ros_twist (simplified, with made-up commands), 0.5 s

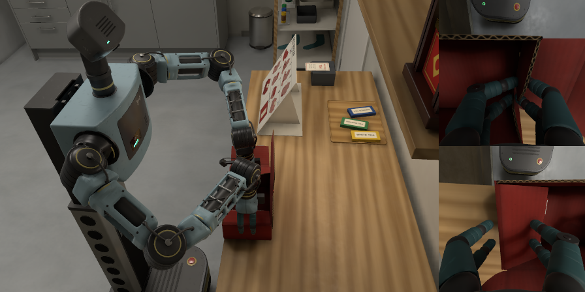R 451 -91 75, 0 0 -100, -7 100 0, 58, tips 19 -37 131, 19 37 131, -19 38 131, -19 -37 131. L 434 104 33, 6 1 -100, -7 100 1, 0, tips 18 17 133, 19 3 120, -19 -3 128, -19 11 130. Base. Camera 549 -808 1033, -17 73 -66, 98 16 -8

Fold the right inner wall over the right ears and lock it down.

right_twist: {linear: {x: 0.004, y: 0.012, z: -0.043}, angular: {x: 0.02, y: -0.26, z: -0.04}}
right_gripper: {position: 0.048}
right_thumb: {thumb_x: 0.000, thumb_y: 0.010, thumb_z: 0.000}
right_index: {index_x: 0.000, index_y: -0.010, index_z: 0.000}
right_middle: {middle_x: 0.000, middle_y: -0.008, middle_z: -0.002}
right_ring: {ring_x: 0.000, ring_y: 0.012, ring_z: -0.002}
left_twist: {linear: {x: 0.000, y: 0.000, z: 0.000}, angular: {x: 0.00, y: 0.00, z: 0.00}}
left_gripper: {position: 0.000}
left_thumb: {thumb_x: 0.000, thumb_y: 0.000, thumb_z: 0.000}
left_index: {index_x: 0.000, index_y: 0.000, index_z: 0.000}
left_middle: {middle_x: 0.000, middle_y: 0.000, middle_z: 0.000}
left_ring: {ring_x: 0.000, ring_y: 0.000, ring_z: 0.000}
cmd_vel: {linear: {x: 0.000, y: 0.000}, angular: {z: 0.000}}
